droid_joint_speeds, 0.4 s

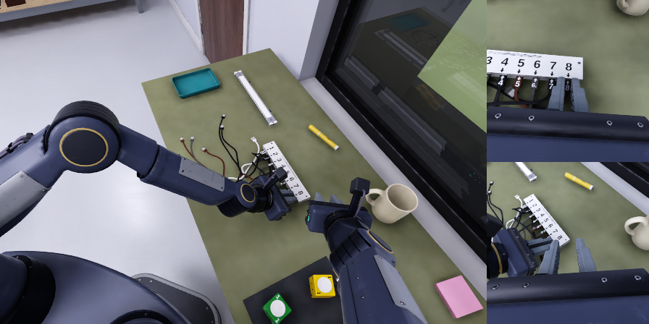R joints 68 19 32 117 65 16 60, 469 -400 156, 72 16 -67, 21 -98 0, 24. L joints -39 85 12 68 56 -21 104, 517 -330 21, 54 -54 -64, -71 -71 0, 9. Torso joints 523. Camera 164 -292 702, 52 16 -84, 33 -94 3

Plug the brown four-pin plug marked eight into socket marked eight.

[0.00, 0.00, 0.01, 0.01, 0.01, 0.00, -0.01, 0.78, 0.02, 0.00, 0.03, 0.02, -0.07, -0.03, 0.05, 0.78, 0.000]
